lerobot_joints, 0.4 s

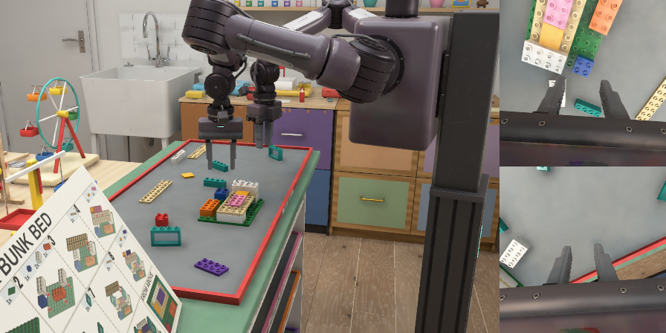R joints 112 33 -117 110 -70 12 -2, 447 -128 108, 0 0 -100, -23 -97 0, 29. L joints 110 28 -114 104 -72 13 104, 461 102 106, 0 0 -100, 88 48 0, 47. Torso joints 687. Base. Camera -184 1219 530, 43 -85 -32, -89 -45 0
{"right_j1.pos": 112.4, "right_j2.pos": 33.0, "right_j3.pos": -116.5, "right_j4.pos": 110.0, "right_j5.pos": -70.4, "right_j6.pos": 12.4, "right_j7.pos": -1.6, "right_grip.pos": 27, "left_j1.pos": 109.7, "left_j2.pos": 27.7, "left_j3.pos": -113.9, "left_j4.pos": 104.4, "left_j5.pos": -71.7, "left_j6.pos": 12.9, "left_j7.pos": 103.8, "left_grip.pos": 42, "t1.pos": 687.0, "forward.pos": 0.0, "left.pos": 0.0, "turn_left.pos": 0.0}

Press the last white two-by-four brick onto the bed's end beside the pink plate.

{"right_j1.pos": 112.6, "right_j2.pos": 45.3, "right_j3.pos": -121.3, "right_j4.pos": 107.1, "right_j5.pos": -71.0, "right_j6.pos": 10.4, "right_j7.pos": -6.6, "right_grip.pos": 27, "left_j1.pos": 105.7, "left_j2.pos": 16.8, "left_j3.pos": -111.5, "left_j4.pos": 100.0, "left_j5.pos": -70.6, "left_j6.pos": 11.6, "left_j7.pos": 111.4, "left_grip.pos": 42, "t1.pos": 686.9, "forward.pos": 0.0, "left.pos": 0.1, "turn_left.pos": 0.0}
